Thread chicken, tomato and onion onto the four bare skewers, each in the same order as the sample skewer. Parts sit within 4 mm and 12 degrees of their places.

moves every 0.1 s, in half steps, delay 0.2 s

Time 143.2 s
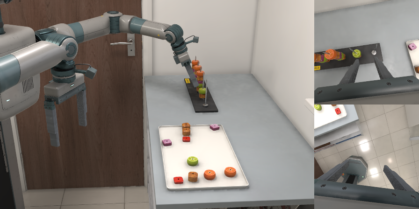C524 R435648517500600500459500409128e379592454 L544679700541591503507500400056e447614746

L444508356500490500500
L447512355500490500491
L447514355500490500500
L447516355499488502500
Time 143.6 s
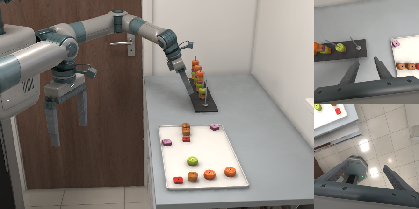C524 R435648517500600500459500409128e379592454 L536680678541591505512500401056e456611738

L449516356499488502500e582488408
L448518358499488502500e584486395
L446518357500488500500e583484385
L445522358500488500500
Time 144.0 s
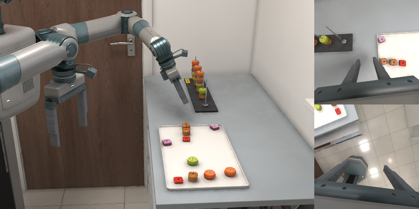C524 R435648517500600500459500409128e380592454 L529683655540591508518500402047e468609725

L445524358500490500500
L444528360500490500500
L445532361498490499500e564510360
L447538367500492500500
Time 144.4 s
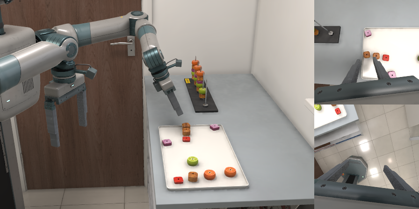C524 R435648517500600500459500409128e379592454 L521687633539591510525500403047e480609706

L452540387498494499500
L461540414500496500500
L475528447
hold
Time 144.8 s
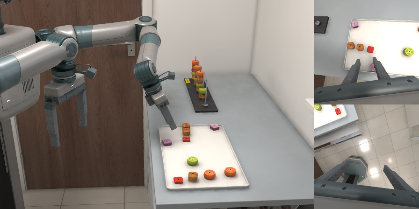C524 R435648517500600500459500409128e379592454 L514693613539591512529500404047e488611686

L494504491
hold
hold
hold
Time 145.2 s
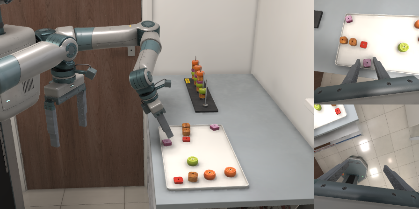C524 R435648517500600500459500409128e379592454 L511696609539591513530500405047e489613682

hold
hold
L499500504
hold
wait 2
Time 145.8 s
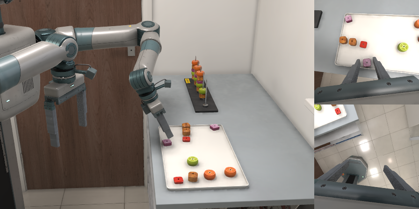C524 R435648517500600500459500409128e379592454 L512696609539591512530500404047e489613683

hold
L497526501
L497550501500502500497
L497560501e503532492
L499550502498502499497e502522494
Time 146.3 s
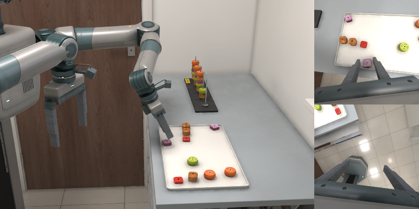C524 R435648517500600500459500409128e379592454 L511699609539591512529501404044e489615682

L499530502e501514496
L497514501500500500497
L497502501500500500500
L497500501500500500497
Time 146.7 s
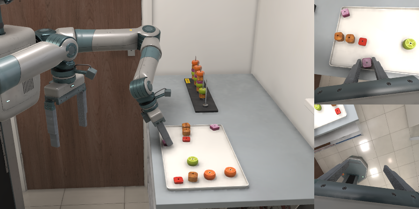C524 R435648517500600500459500409128e379592454 L511705609539591512529500404038e489618682

hold
L499498502500500500497
hold
hold
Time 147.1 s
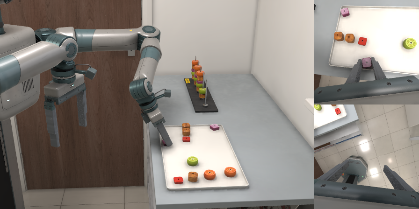C524 R435648517500600500459500409128e379592454 L511706609539591512529500404034e489618682

hold
L499472502500500500497
L501446506
L512420532498502499500
L524410561500504500500
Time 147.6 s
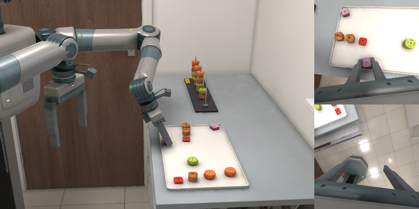C524 R435648517500600500459500409128e379592454 L512703609539591512529500404033e489616682

L539416597500506500500e465452608
L548426616500506500500
L552440628500508500500
L555448632500508500500
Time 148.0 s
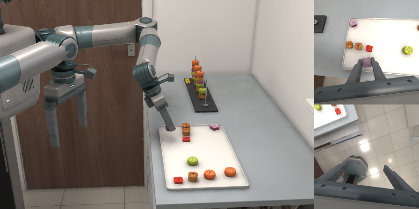C524 R435648517500600500459500409128e379592454 L517690621539591511526500403033e485609697

L557452636500508500500
L557456636500508500500e433492609
L557458636500508500500
L557458636501510498500
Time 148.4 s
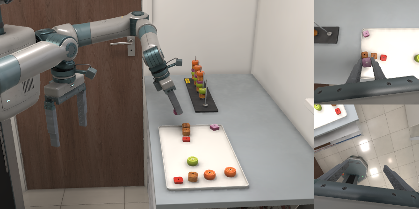C524 R435648517500600500459500409128e379592454 L526683641539591509522500402033e474608716

L558458637501510498500
L557460638501510498500
L558460637501508498500
L556460637500508500500e444504556
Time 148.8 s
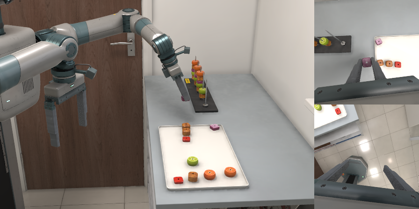C524 R435648517500600500459500409128e379592454 L534677660540591507517500401033e466608728

L557460636500508500500
L557460636501508498500
L557462636501508498500
L556464637501508498500
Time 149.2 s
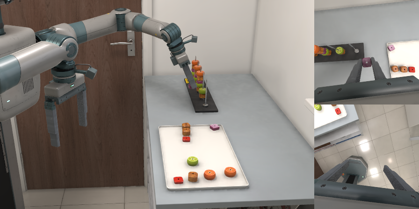C524 R435648517500600500459500409128e379592454 L544671684540592504512500401033e455609739

L557468638501508498500
L555472634501508498500
L547482617
L538490595
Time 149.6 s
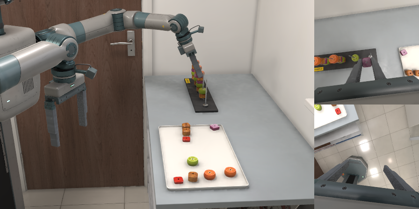C524 R435648518500600500459500409128e379592454 L553666705540592502507500400033e450611743

L523494560e505492496
hold
hold
hold
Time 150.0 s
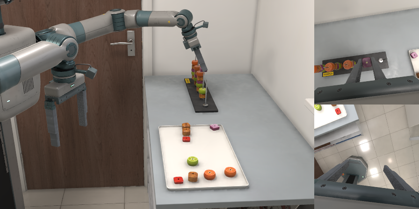C524 R435648518500600500459500409128e379592454 L558665718540591502506500400033e450610743

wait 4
L497496498
hold
hold
L498502496
L499510497500502500500
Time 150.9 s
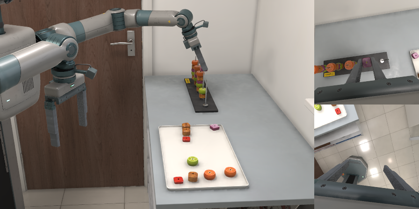C524 R435648517500600500459500409128e379592454 L558665718541591503506500400033e450610743

L499522497
L498534499
L498556499
L496576499
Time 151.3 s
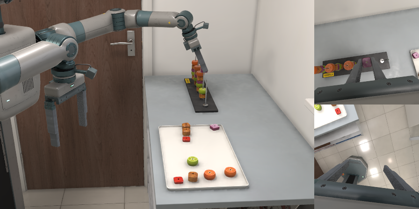C524 R435648517500600500459500409128e379592454 L559668718541591502505500400033e450611743

L497590498
L497594498
L497580498
L497560498500500500514
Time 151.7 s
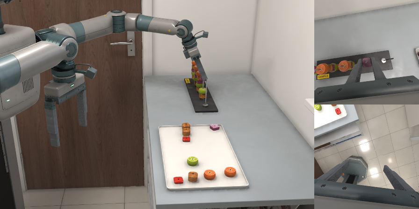C524 R435648518500600500459500409128e379592454 L559679718541591502505500400033e450613743

L498534499
L497514501
hold
hold
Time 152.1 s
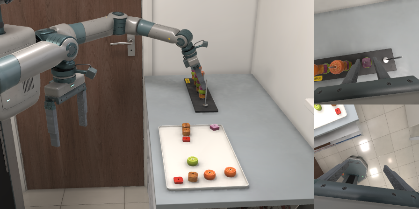C524 R435648517500600500459500409128e379592454 L559689718540591502505500400047e451615743

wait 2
L487474498
L474450492
L452432471
L436430444
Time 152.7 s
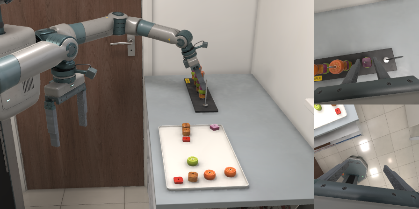C524 R435648517500600500459500409128e379592454 L558688718540591502505500400047e450615744

L437448418500510500500
L448470404500522500500
L461492400500536500500
L470502404500544500500
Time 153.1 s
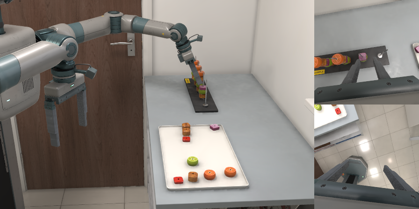C524 R435648517500600500459500409128e379592454 L550679709541591501503500400047e445614747

L475508407500550500500
L477508408499550502500e517492485
L477510408499552502500e521490483
L478510409499552502500
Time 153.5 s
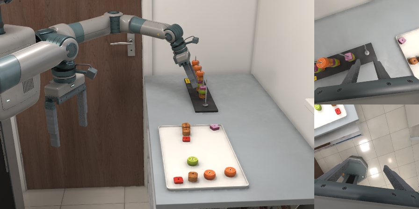C524 R435648517500600500459500409128e379592454 L545679695540591493480501402047e447614746

L480512410498552499500
L479512412498550499500
L477514411498550499500
L477514411500552500500
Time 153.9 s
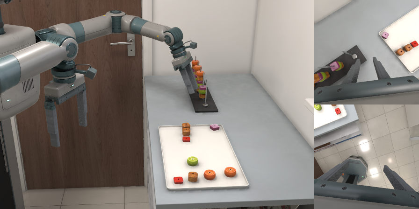C524 R435648517500600500459500409128e379592454 L543681681536591482454500411047e450613743

L476516412500552500500
L478514414500552500500
L476516412499550502500
L476518412499550502500
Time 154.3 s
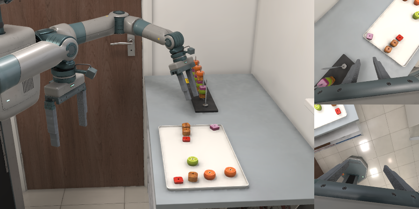C524 R435648517500600500459500409128e379592454 L539684667530591473432500427047e455613739

L475522414500552500500e542496458
L474524416498552499500
L475528419498552499500
L474532423500548500500
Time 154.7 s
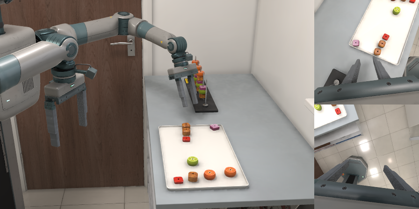C524 R435648517500600500459500409128e379592454 L536688654521592466414500448047e461613734

L476536434500542500500
L479536448500530500500
L486526467498518499500
hold
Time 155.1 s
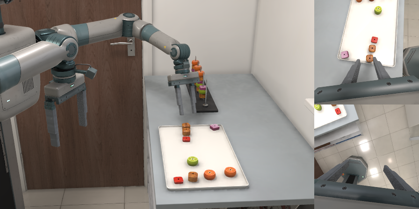C524 R435648517500600500459500409128e379592454 L533693642511592461404500472047e467614727

hold
hold
hold
L498524499500498500500
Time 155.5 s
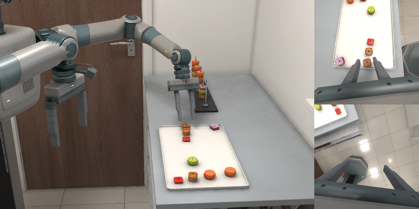C524 R435648517500600500459500409128e379592454 L532696639510591460403500477047e468615726

L498548496502496501497
L498558496
L498550496500496500500
L498530499500498500497
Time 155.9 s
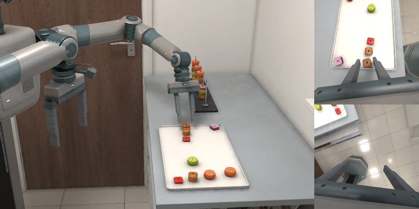C524 R435648517500600500459500409128e379592454 L532701639510591461403500476044e469617725

hold
L497502501501500498497
hold
L496498499500500500497
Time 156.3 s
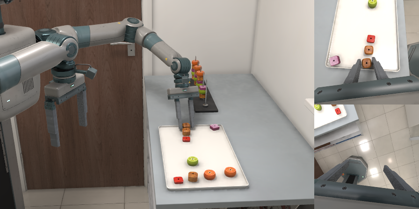C524 R435648517500600500459500409128e379592454 L532705639510591461403499475038e469619725

hold
L498498499500500500497
hold
L498498499500500500497
